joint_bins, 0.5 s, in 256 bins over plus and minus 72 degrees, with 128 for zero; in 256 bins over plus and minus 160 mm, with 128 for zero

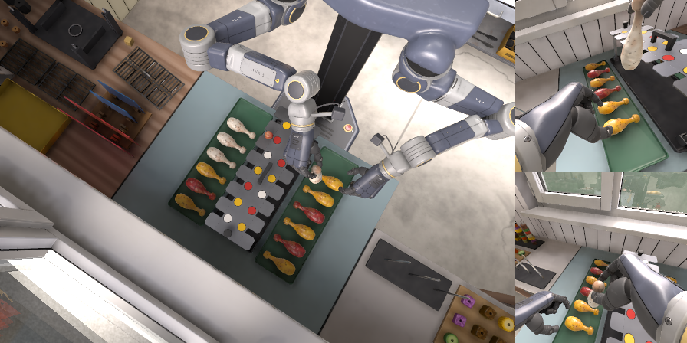R joints 16 101 -74 101 66 -72 102, 463 115 282, 0 57 -82, 100 0 0, 10, tips 16 28 125, 16 61 126, 7 45 64, -10 42 58, -22 41 52. L joints 92 79 -88 127 77 -56 44, 399 222 131, -1 -41 -91, -100 0 1, 28, tips 15 -17 125, 16 -76 126, 6 -44 74, -10 -40 66, -21 -40 59. Torso joints 508. Base. Camera 706 85 1135, -18 -12 -98, -52 85 0

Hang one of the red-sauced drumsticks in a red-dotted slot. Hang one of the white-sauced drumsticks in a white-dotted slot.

129 116 111 163 101 120 162 0 128 126 129 128 129 128 128 127 129 128 127 129 129 128 129 128 128 128 128 128 128 128 75 128 128 128 128 128 128 128 128 128 128 128 128 128 128 128 128 128 128 128
